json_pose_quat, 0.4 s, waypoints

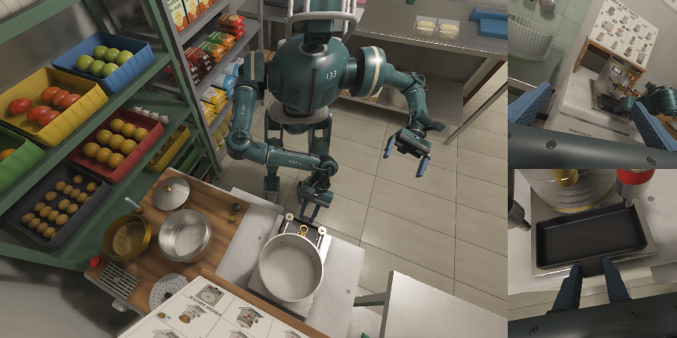R 535 -23 58, 57 -26 -78, -41 -91 1, 29. L 403 286 207, 86 -51 -7, -48 -84 25, 110. Base. Camera 831 -164 863, -53 -6 -84, -3 100 -6
{"right": {"position": [0.535, -0.023, 0.058], "rotation": [0.073, 0.922, -0.195, 0.326], "gripper": 0.029}, "left": {"position": [0.403, 0.286, 0.207], "rotation": [0.262, 0.724, -0.101, 0.630], "gripper": 0.110}, "base": [0.000, 0.000, 0.000]}

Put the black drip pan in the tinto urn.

{"right": {"position": [0.537, -0.020, 0.054], "rotation": [0.072, 0.923, -0.191, 0.327], "gripper": 0.015}}
